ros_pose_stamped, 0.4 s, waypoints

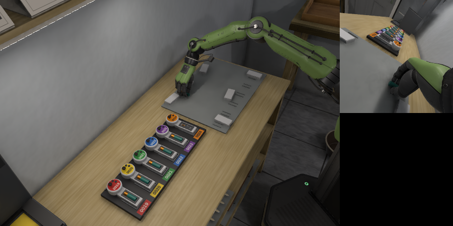R 456 -597 24, 2 1 -100, 87 49 3, 14, tips 15 31 125, 24 59 125, 6 59 125, -10 40 66. Base. Camera 878 373 918, -23 -68 -70, -93 37 -5
pose: {position: {x: 0.4556, y: -0.5969, z: 0.0239}, orientation: {x: 0.503, y: 0.864, z: 0.012, w: 0.007}}
gripper: {position: 0.0139}
thumb: {thumb_x: 0.0150, thumb_y: 0.0305, thumb_z: 0.1252}
index: {index_x: 0.0240, index_y: 0.0593, index_z: 0.1255}
middle: {middle_x: 0.0062, middle_y: 0.0595, middle_z: 0.1255}
ring: {ring_x: -0.0099, ring_y: 0.0401, ring_z: 0.0658}
base: {forward: 0.0000, left: 0.0000, turn_left: 0.000}

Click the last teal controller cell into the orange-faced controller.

pose: {position: {x: 0.4557, y: -0.5963, z: 0.0225}, orientation: {x: 0.503, y: 0.864, z: 0.013, w: 0.007}}
gripper: {position: 0.0001}
thumb: {thumb_x: 0.0156, thumb_y: 0.0420, thumb_z: 0.1228}
index: {index_x: 0.0233, index_y: 0.0539, index_z: 0.1244}
middle: {middle_x: 0.0063, middle_y: 0.0542, middle_z: 0.1240}
ring: {ring_x: -0.0099, ring_y: 0.0401, ring_z: 0.0659}
